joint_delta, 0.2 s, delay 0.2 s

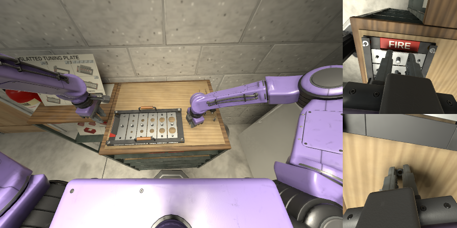R joints 112 31 47 114 -66 -64 -22, 427 -125 21, 0 0 -100, 92 38 0, 14. L joints 159 13 -14 122 -1 -41 90, 409 354 131, -1 0 -100, 100 -4 -1, 28. Torso joints 787. Base. Head 0 58. Camera 119 0 628, 53 0 -85, 0 -100 0

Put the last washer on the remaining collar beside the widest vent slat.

R533502518544521476540496 L501501499501499501499500 B500500500
